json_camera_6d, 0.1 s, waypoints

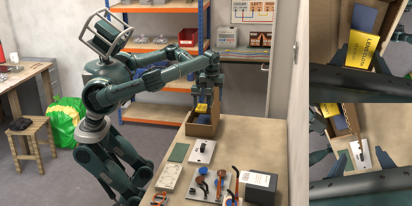R 276 -26 1676, 10 85 51, 95 8 -31, 70. L 258 22 1894, 5 91 41, -95 -8 31, 59. Base. Camera 940, -6 -91 -42
{"right": {"position": [0.276, -0.026, 1.676], "rotation": [0.311, -0.515, 0.799, 0.946, 0.083, -0.315], "gripper": 0.070}, "left": {"position": [0.258, 0.022, 1.894], "rotation": [-0.313, 0.403, -0.860, -0.948, -0.083, 0.307], "gripper": 0.059}, "base": [0.000, 0.000, 0.000]}

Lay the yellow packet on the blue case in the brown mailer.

{"right": {"position": [0.276, -0.025, 1.675], "rotation": [0.311, -0.515, 0.799, 0.946, 0.083, -0.315], "gripper": 0.070}, "left": {"position": [0.261, 0.072, 1.917], "rotation": [-0.300, 0.407, -0.863, -0.952, -0.076, 0.295], "gripper": 0.057}, "base": [0.000, 0.000, 0.001]}
